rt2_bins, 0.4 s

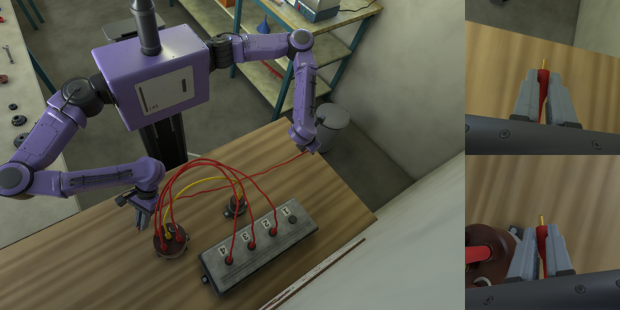R 425 -263 111, 35 -45 -82, -88 -46 -13, 14. L 482 444 127, 4 55 -84, 100 3 7, 14. Base. Camera 775 -194 988, -42 33 -85, 53 85 7

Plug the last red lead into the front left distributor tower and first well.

0 121 130 151 176 130 99 255 152 102 160 81 118 144 255 128 128 128
